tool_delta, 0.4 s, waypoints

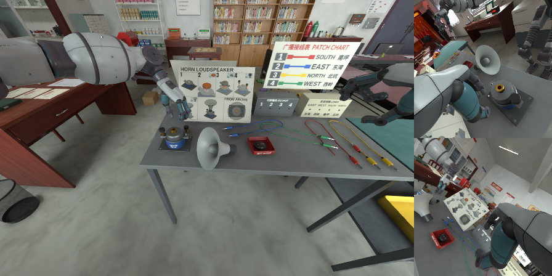R 423 197 353, -13 89 43, -47 -44 76, 38, tips 22 18 144, 22 98 145, 9 54 93. L -145 357 558, -2 100 -2, -89 -1 45, 34, tips 21 -31 153, 30 -85 155, 6 -85 154. Base. Camera 1272, 0 66 75, 100 0 0

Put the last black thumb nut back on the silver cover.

R500500499500500500501t500501500i500500500m500500500 L457483534502498428501t501500500i500500500m500500500 B500500500
